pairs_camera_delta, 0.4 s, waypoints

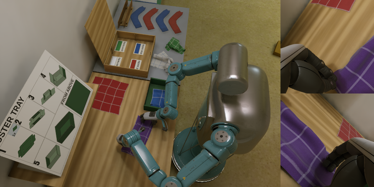R 50 185 1338, -6 50 86, -95 -30 10, 43, tips 16 16 123, 21 74 125, 4 74 125. L -74 297 1205, 24 61 75, 84 25 -48, 0, tips 14 -42 124, 22 -51 126, 4 -54 125. Base. Camera 1256, 0 -52 -85

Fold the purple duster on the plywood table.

R: position x=-6 y=-1 z=+2 rotation rx=-0.4 ry=+0.7 rz=-0.4 grip=+5 thumb thumb_x=+0 thumb_y=+0 thumb_z=+0 index index_x=+0 index_y=-4 index_z=-1 middle middle_x=+0 middle_y=-1 middle_z=-1 | L: position x=+0 y=+0 z=+0 grip=+1 thumb thumb_x=+1 thumb_y=-3 thumb_z=-1 index index_x=+0 index_y=+3 index_z=-1 middle middle_x=+0 middle_y=+0 middle_z=+0 | base forward=+0 left=+0 turn_left=+0.0
